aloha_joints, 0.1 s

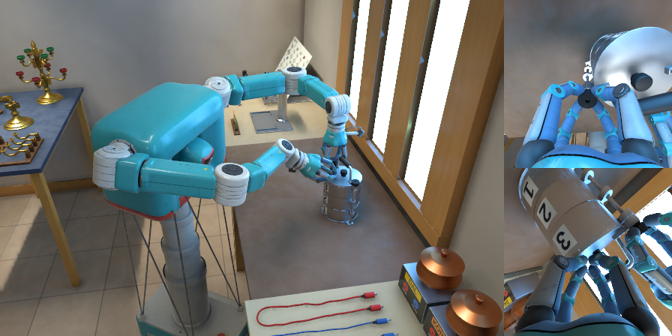R joints 88 -2 -81 71 27 -54 76, 502 238 957, 68 51 -53, 41 33 85, 7, tips 0 -10 123, 10 0 123, 0 10 123, -10 0 124. L joints 69 67 -60 98 -91 92 27, 481 328 960, 1 0 -100, 95 -30 1, 19, tips 0 15 121, 16 0 121, 0 -17 121, -16 0 121. Torso joints 437. Base. Camera 798 -953 1761, -38 75 -54, 90 43 -3
[1.201, 1.168, -1.044, 1.708, -1.585, 1.603, 0.476, 0.15, 0.000, 0.015, 0.121, 0.016, 0.000, 0.121, 0.000, -0.017, 0.121, -0.016, 0.000, 0.121, 1.529, -0.041, -1.420, 1.234, 0.466, -0.948, 1.324, 0.05, 0.000, -0.010, 0.123, 0.010, 0.000, 0.123, 0.000, 0.010, 0.123, -0.010, 0.000, 0.124, 0.437, 0.000, 0.000, 0.000]

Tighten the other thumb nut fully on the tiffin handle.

[1.201, 1.164, -1.045, 1.700, -1.587, 1.602, 0.461, 0.03, 0.000, -0.008, 0.105, -0.018, 0.000, 0.093, 0.000, 0.017, 0.094, 0.017, 0.000, 0.095, 1.521, -0.045, -1.428, 1.223, 0.462, -0.940, 1.325, 0.18, 0.000, -0.025, 0.128, 0.011, 0.000, 0.123, 0.000, 0.010, 0.124, -0.011, 0.000, 0.123, 0.437, 0.000, 0.000, 0.000]
